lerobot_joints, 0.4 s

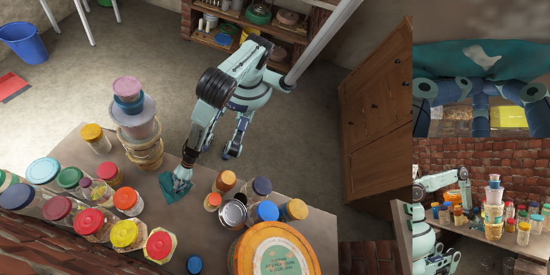R joints 11 60 104 -9 -35 -55, 538 -104 11, 60 -5 -80, 48 83 30, 1, tips 0 -6 141, 3 7 144, -10 5 147. Torso joints 65. Base. Camera 765 12 977, -51 -8 -86, -37 92 13
{"j1.pos": 11.1, "j2.pos": 60.3, "j3.pos": 104.3, "j4.pos": -9.5, "j5.pos": -35.3, "j6.pos": -55.1, "grip.pos": 0, "thumb_x.pos": 0.0, "thumb_y.pos": -5.7, "thumb_z.pos": 140.9, "index_x.pos": 3.3, "index_y.pos": 7.0, "index_z.pos": 144.0, "middle_x.pos": -10.4, "middle_y.pos": 4.9, "middle_z.pos": 147.1, "t1.pos": 64.8, "forward.pos": 0.0, "left.pos": 0.0, "turn_left.pos": 0.0}

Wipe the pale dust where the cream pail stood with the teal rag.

{"j1.pos": 2.7, "j2.pos": 60.6, "j3.pos": 110.4, "j4.pos": 1.4, "j5.pos": -41.1, "j6.pos": -58.6, "grip.pos": 5, "thumb_x.pos": 0.0, "thumb_y.pos": -14.4, "thumb_z.pos": 145.7, "index_x.pos": 8.6, "index_y.pos": 4.9, "index_z.pos": 146.2, "middle_x.pos": -8.3, "middle_y.pos": 4.7, "middle_z.pos": 146.0, "t1.pos": 64.5, "forward.pos": 0.2, "left.pos": 0.1, "turn_left.pos": 0.0}
